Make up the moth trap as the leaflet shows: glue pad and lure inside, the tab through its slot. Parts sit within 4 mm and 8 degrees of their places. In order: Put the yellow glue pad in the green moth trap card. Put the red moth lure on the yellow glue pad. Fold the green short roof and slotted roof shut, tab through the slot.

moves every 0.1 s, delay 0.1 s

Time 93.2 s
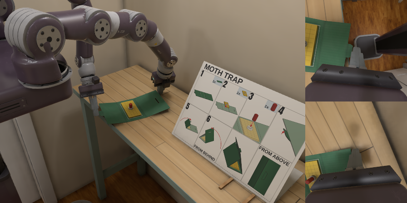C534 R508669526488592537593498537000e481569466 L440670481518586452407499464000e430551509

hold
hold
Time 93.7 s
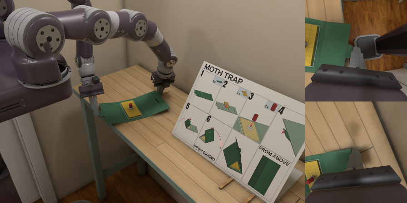C534 R508669526488592537593497537000e481569466 L439670481518586452407499464000e430551510

hold
hold
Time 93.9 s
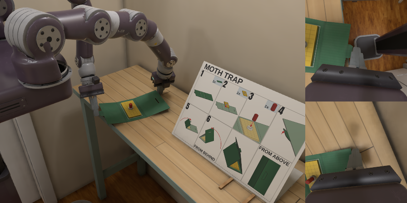C534 R508669526488592537593497537000e481568466 L440670481518586452407499464000e430551510

hold
R498499499 L500499499
R497498499501500501500 L501499500500499500500
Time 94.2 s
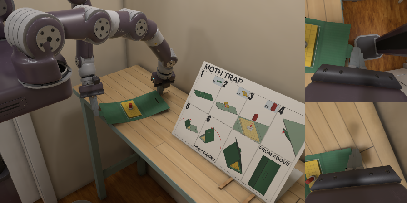C534 R508669525488592537593497537000e481568466 L440670481518586452407499464000e430551510

L502496500
L502492500
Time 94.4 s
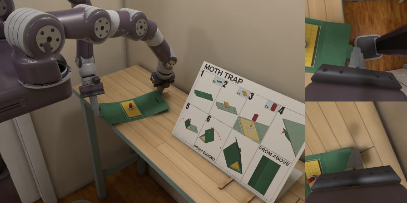C534 R508669525487592538593498537000e481568466 L440670481518586452407499463000e430551509

L503489500
L503489501
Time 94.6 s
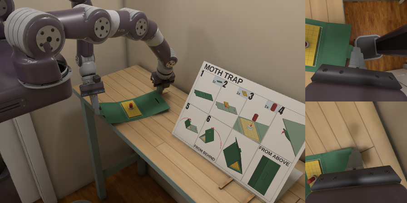C534 R508669525487592538593498537000e481568465 L441668481518586452407499463000e430549509

L503491501
L503493501
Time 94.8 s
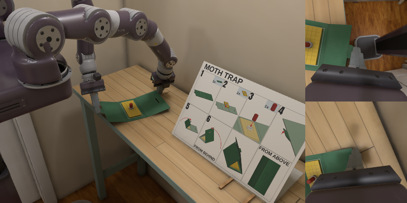C534 R508669525487592538593498537000e481568465 L441666481518586452407499463000e430547509

L504496501
L504499501
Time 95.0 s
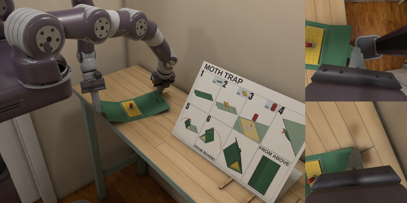C534 R508668526487592538593498537000e482568465 L442664482518586452407499463000e430545509

R498500498 L503500501
R498500498 L503500501
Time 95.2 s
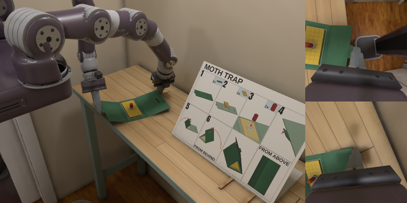C534 R508668526487592538593498537000e482568465 L443664482518586452407499463000e431545509

hold
L500501500
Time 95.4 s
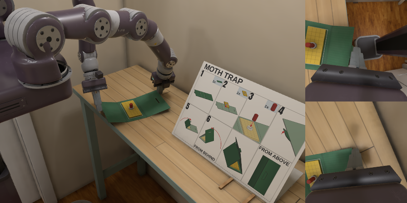C534 R508669525487592538593498537000e481568465 L443665482518586452407499463000e431546509

L496503498
L492505497
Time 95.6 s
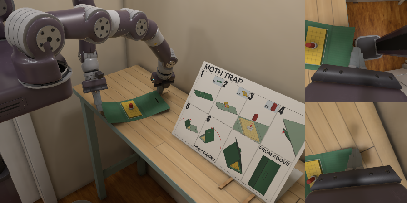C534 R508669525487592538593498537000e482568465 L443665482518586452407499463000e431546510

L490508498
L489510502
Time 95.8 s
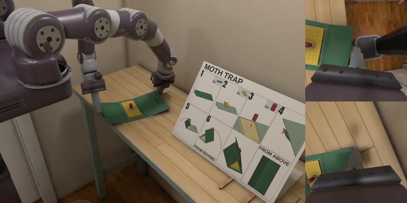C534 R507669525487592538593498537000e481568466 L441667482518586452407499463000e430548510

L488507514
L489501525
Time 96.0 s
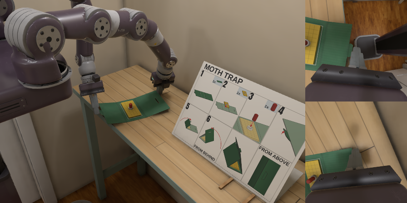C534 R507669525487592538593498537000e481568466 L439669484518586452407499463000e428550513

L496500525
L503502519
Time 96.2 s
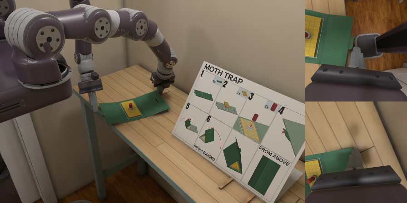C534 R507669525487592538593498537000e482568465 L437668488519585452407499463000e427550516

L504502510
hold
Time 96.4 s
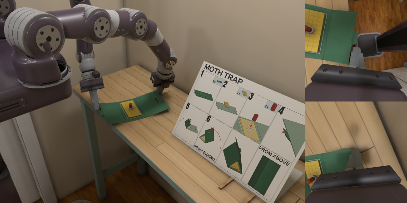C534 R507669525487592538593498537000e481568466 L439669492518585451407499463000e426550520

L500499499
hold
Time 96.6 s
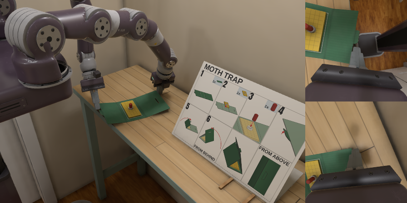C534 R508669525487592538593498537000e481568466 L439669492518586452407499463000e426550520

L500499499
R499498498 L501499500
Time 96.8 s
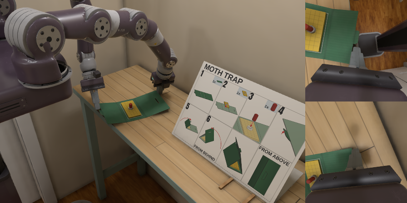C534 R507669525487592538593498537000e481568466 L439669492518586452407499463000e426550520

R499497497 L503498500
R498493497 L503495500
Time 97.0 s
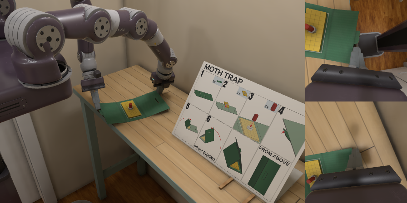C534 R507668525487592538593498537000e482568465 L439669493518586452407499463000e427550519

R496488497 L503492500
R493483496 L504488501
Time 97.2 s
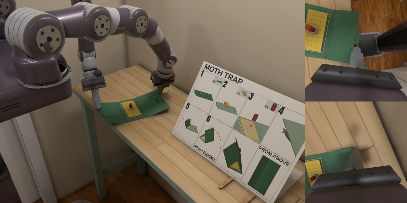C534 R507667525487592538593498537000e482566466 L440668493518586452407499463000e427550519

R491480495 L505484502500500499500
R488478494499500502500 L508482503
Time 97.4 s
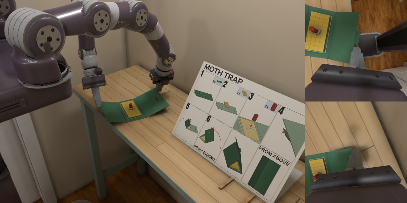C534 R506663524487591538593497537000e482561466 L441666493518586452407499463000e427547519

R485477493498500504500 L510483504501500498500
R482478492497500505500 L512484504502500495500
